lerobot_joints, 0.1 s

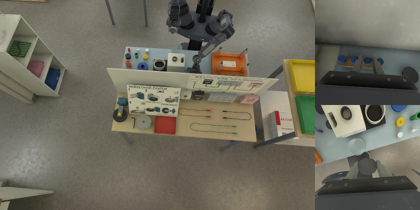R joints -32 6 -19 98 -17 81 16, 390 -211 282, 0 1 -100, 0 -100 -1, 52. L joints -6 64 16 70 -95 42 88, 727 84 65, 69 15 -71, 21 -98 0, 30. Torso joints 480. Base. Camera 1554 13 1570, -34 -11 -93, -29 96 -1
{"right_j1.pos": -32.1, "right_j2.pos": 6.3, "right_j3.pos": -19.4, "right_j4.pos": 97.7, "right_j5.pos": -17.4, "right_j6.pos": 81.2, "right_j7.pos": 16.4, "right_grip.pos": 47, "left_j1.pos": -6.3, "left_j2.pos": 63.8, "left_j3.pos": 16.2, "left_j4.pos": 70.1, "left_j5.pos": -95.3, "left_j6.pos": 42.1, "left_j7.pos": 87.9, "left_grip.pos": 28, "t1.pos": 479.9, "forward.pos": 0.0, "left.pos": 0.0, "turn_left.pos": 0.0}

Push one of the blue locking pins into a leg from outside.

{"right_j1.pos": -32.1, "right_j2.pos": 6.3, "right_j3.pos": -19.4, "right_j4.pos": 97.7, "right_j5.pos": -17.4, "right_j6.pos": 81.2, "right_j7.pos": 16.4, "right_grip.pos": 38, "left_j1.pos": -6.3, "left_j2.pos": 63.8, "left_j3.pos": 16.1, "left_j4.pos": 70.3, "left_j5.pos": -95.3, "left_j6.pos": 42.1, "left_j7.pos": 87.9, "left_grip.pos": 0, "t1.pos": 479.8, "forward.pos": 0.0, "left.pos": 0.0, "turn_left.pos": 0.0}
